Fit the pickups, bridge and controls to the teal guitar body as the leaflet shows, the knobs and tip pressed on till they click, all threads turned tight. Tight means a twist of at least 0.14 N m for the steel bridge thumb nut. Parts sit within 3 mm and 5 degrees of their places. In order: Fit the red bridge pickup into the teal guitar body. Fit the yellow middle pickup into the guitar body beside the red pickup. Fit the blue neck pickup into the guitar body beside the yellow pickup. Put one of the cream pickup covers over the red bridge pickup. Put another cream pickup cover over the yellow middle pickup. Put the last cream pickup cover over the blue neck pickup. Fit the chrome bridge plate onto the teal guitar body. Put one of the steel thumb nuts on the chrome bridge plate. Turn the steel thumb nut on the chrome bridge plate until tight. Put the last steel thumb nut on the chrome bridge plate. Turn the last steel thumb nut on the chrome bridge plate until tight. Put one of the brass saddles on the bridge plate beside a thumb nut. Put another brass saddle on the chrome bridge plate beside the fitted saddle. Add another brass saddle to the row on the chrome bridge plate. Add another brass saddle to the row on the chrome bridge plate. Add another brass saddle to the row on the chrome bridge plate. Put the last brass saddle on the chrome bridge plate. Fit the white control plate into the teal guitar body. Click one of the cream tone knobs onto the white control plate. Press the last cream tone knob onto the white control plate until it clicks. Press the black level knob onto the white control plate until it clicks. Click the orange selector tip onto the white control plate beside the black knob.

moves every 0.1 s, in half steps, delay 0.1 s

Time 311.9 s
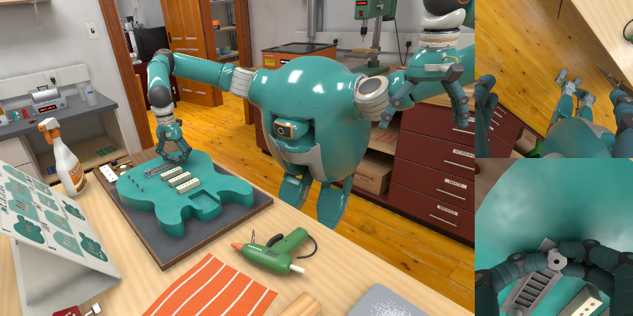C528 R436616473501600499596499471010t500486628i512513629m488513630e425544546 L591564395500600500401500514126t500575645i512426647m488426647e655536419

R500498500500532500500t500513492i500489495m500487494
R500498500500532502500t500510495i500492497m500490496
R500498500500532502500
R500500500500532500500i500492496
R500500500500532500500m500491495
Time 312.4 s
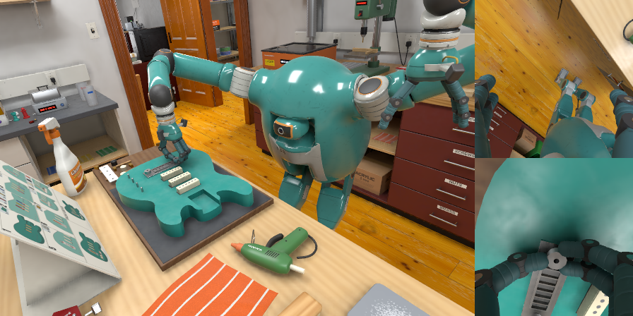C528 R436616474501600499583499444009t500487628i512512630m488513630e425544546 L591564395500600500401500514126t500575645i512426647m488426647e655536419

R500500500500532500500t500510493i500492495m500490494
R500500500500532500500t500512492i500491494m500489493
R500500500500532500500t500513491i500490494m500487492
R500500500500532500500t500514491i500489494
R500498500500530500500
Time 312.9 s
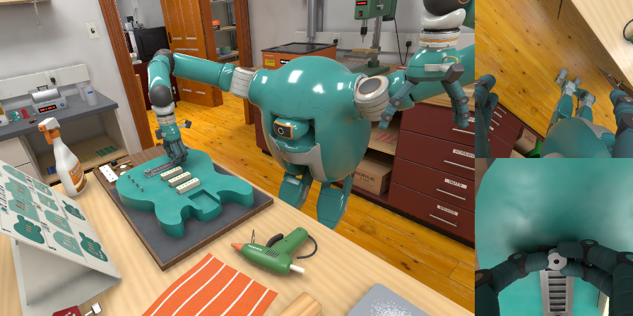C528 R436616474501600499562499422008t500487628i512511629m488513630e425545547 L591564395500600500401500514126t500575645i512426647m488426647e655536419

R500498500500518500500i500490495
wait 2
Rt500511494i500492496m500490495
Rt500504498i500497499m500496499
Rt500499500i500501500m500501500
Rt500498500i500502500m500502500
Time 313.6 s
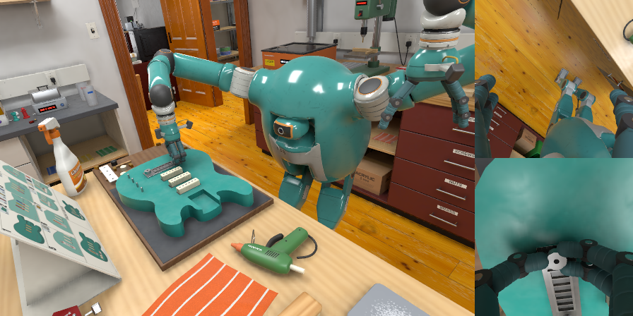C528 R436616474501600499554499416009t500486629i512511630m488514631e425545547 L591564395500600500401500514126t500575645i512426647m488426647e655536419

Rt500497499i500503499m500503499
Rt500496499i500504499m500503499
hold
Rt500498500i500503500
R500500500500496500500i500501500
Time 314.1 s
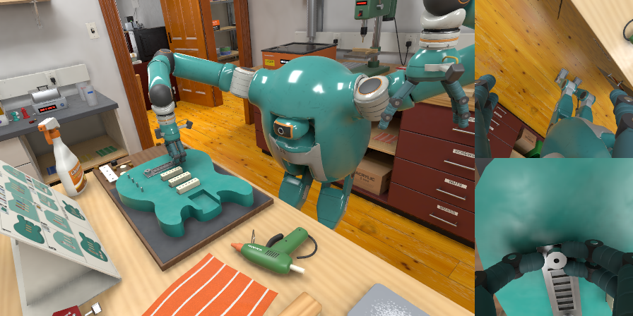C528 R436616474501600499554499416018t500482628i512516629m488517630e425545547 L591564395500600500401500514126t500575645i512426647m488426647e655536419

R500500500500476500500i500501500
R500500498500452498500t500500501i500501501m500501501
R498500498500432498500t500499501
R498500498500424500500i500501501
R498500500500432500500
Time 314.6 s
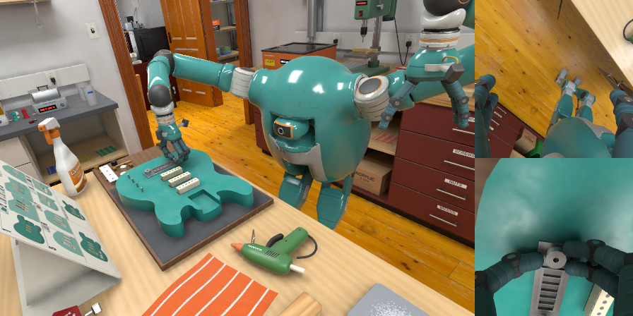C528 R436615473501600499582498443020t500481629i512517630m488518630e425545546 L591564395500600500401500514126t500575645i512426647m488426647e655536419

R500500500500450500500
R500500500500474500500i500501500
R500500500500492500500
hold
hold
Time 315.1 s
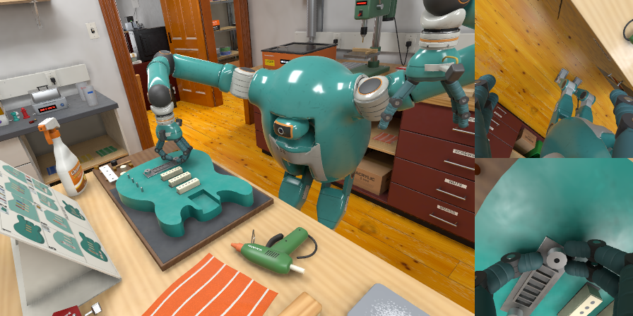C528 R436615473501600499596499472021t500480629i512518630m488518631e425546546 L591564395500600500401500514126t500575645i512426647m488426647e655536419

R500502498500500500500t500505500i500495500m500495500
R500502498500498500500
Rm500495500
Rt500503500i500501500m500495500
Rt500498500i500501500m500498500
Rt500504497i500494497m500496497
Rt500509494i500489495m500492495
Ri500490496
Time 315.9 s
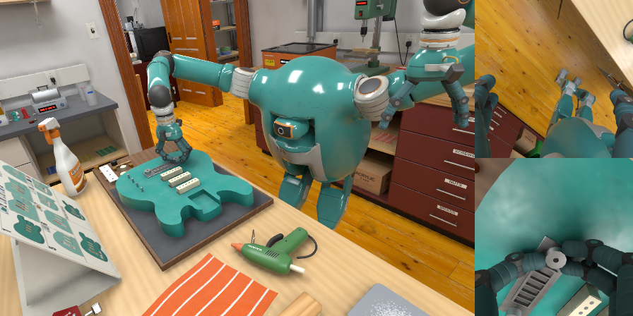C528 R436616473501600499596499472013t500484629i512516630m488513631e425546546 L591564395500600500401500514126t500575645i512426647m488426647e655536419

R500500500500502500500t500509495i500491496m500492496
R500500500500514500500i500492496e502494498
R500500502500526500500t500510494i500491495m500491495
R500498502500532500500t500512493i500490495m500489494
R500500502500532500500t500513491i500488494m500488493
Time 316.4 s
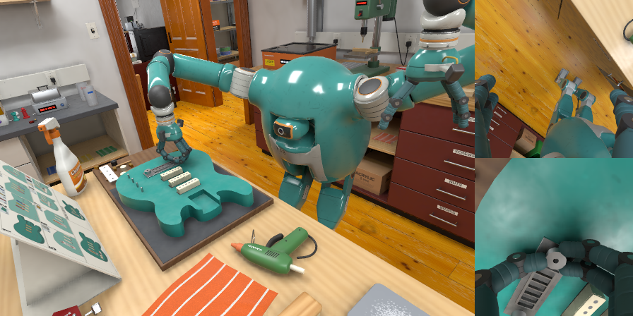C528 R436616473501600499593499463010t500486628i512513630m488512630e425545546 L591564395500600500401500514126t500575645i512426647m488426647e655536419

R500500500500532500500
R500498500500532500500t500515491i500487493m500486492
R500498500500524500500m500486493
R500498500500516500500
R500500500500500500500
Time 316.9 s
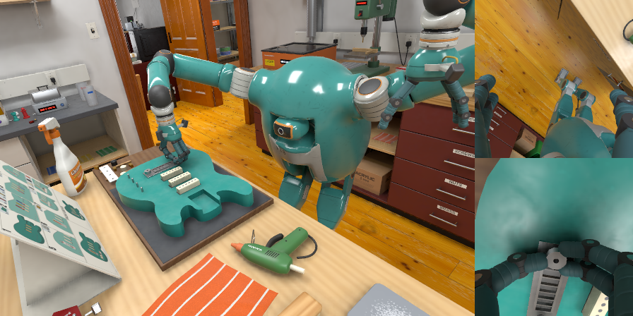C528 R436616473501600499579498439009t500486628i512513629m488512630e425545546 L591564395500600500401500514126t500575645i512426647m488426647e655536419

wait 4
Rt500513492i500488494m500488493
Rt500506497i500494498m500494497
Rt500499500i500500501m500500501
Rt500498500i500501500m500501500
Rt500498499i500503499m500502499
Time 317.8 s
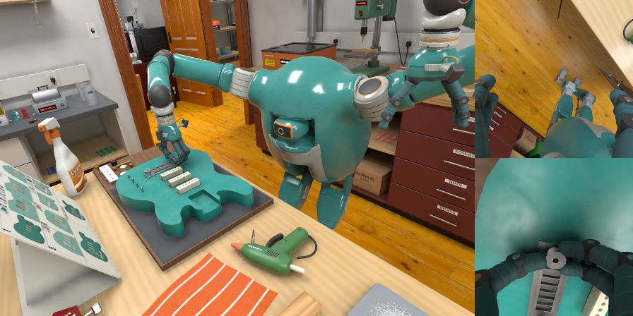C528 R436616473501600499580498440012t500485629i512513631m488513631e425545546 L591564395500600500401500514126t500575645i512426647m488426647e655536419

Rt500497500i500504499m500503499
Rt500497500m500503500
Rm500503500
Rt500499500i500501500
Rm500502500
Rt500500501i500501501
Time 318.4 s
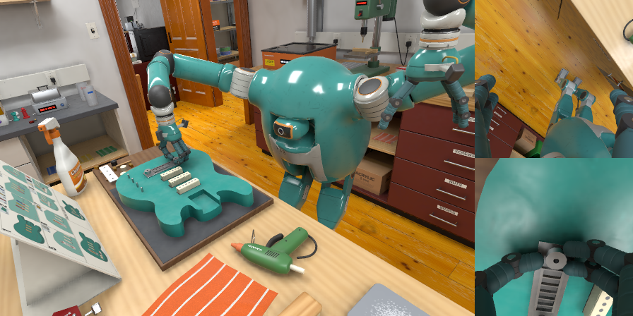C528 R436616473501600499579498439020t500481628i512518630m488517630e425545546 L591564395500600500401500514126t500575645i512426647m488426647e655536419

R500492500
R500480500
R500468500t500499500
R500458500
R500462498
R500474498
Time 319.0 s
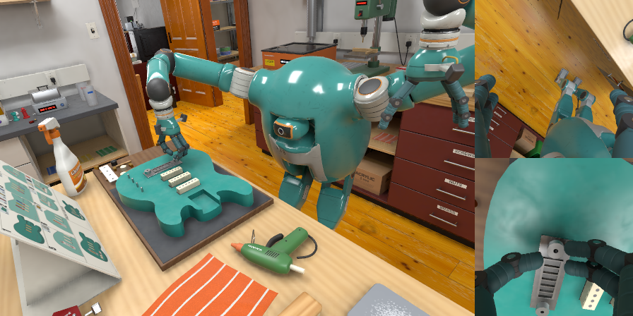C528 R436609474501600499579498439021t500480629i512518631m488518630e426544547 L591564395500600500401500514126t500575645i512426647m488426647e655536419

R500486500
hold
hold
hold
Rt500497504i500504504m500504504
Rt500484513i500517513m500518513
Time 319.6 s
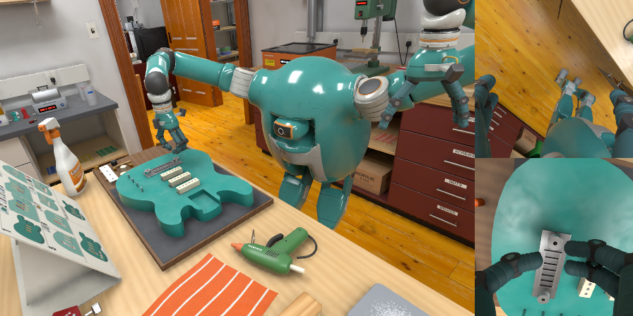C528 R436606473501600499579498439022t500480629i512518631m488518630e426544547 L591564395500600500401500514126t500575645i512426647m488426647e655536419

Rt500463518i500538517m500538517
Rt500456513i500548512m500548512
Rt500462504i500535504m500535504
Rt500478498
Rt500489498i500509498m500509498
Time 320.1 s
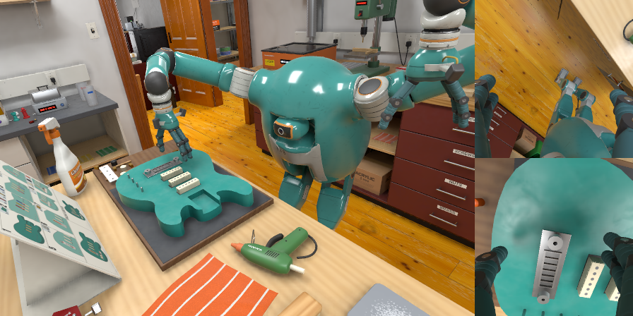C528 R436606473501600499579498439119t500432647i512567648m488567648e426544547 L591564395500600500401500514126t500575645i512426647m488426647e655536419

hold
hold
R498494510500496500500t500502500i500499500m500498500
R494488521500492498500t500511500i500490500m500489500
R490490535503476496500t500512500i500488500m500488500
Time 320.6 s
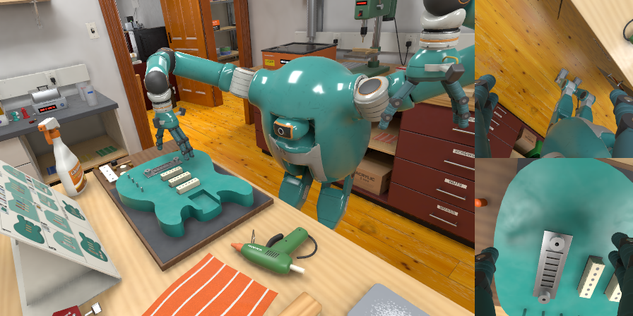C528 R436605475502600499581498441126t500426646i512572647m488572647e426544548 L591564395500600500401500514126t500575645i512426647m488426647e655536419

R487494542503460494500t500511500i500489500m500489500
R486496546505448493500t500508500i500490500m500489500
R486498548507442493500t500506500i500489500m500488500
R486498546507438495500t500505500i500489500m500488500
R486498546507438495500t500506499i500490499m500488500
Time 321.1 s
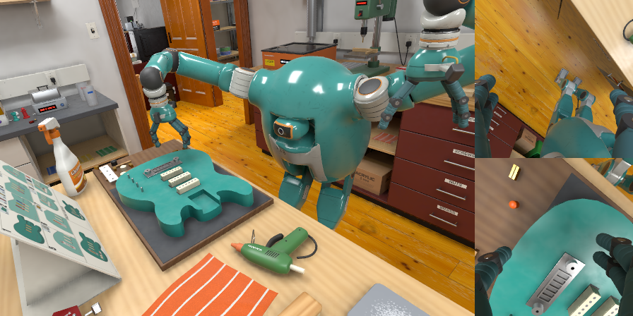C528 R432604487506600505598495481094t500442646i512554647m488552647e428546557 L591564395500600500401500514126t500575645i512426647m488426647e655536419

R486500546509438495500t500507499i500489499m500488500
R488502547509438497500t500508500i500489500m500488500
R488502547509438497500t500508500i500488500m500488500
R488504547510440500500t500509500i500488500m500488500
R488508547510440500500t500509500i500488500m500488500
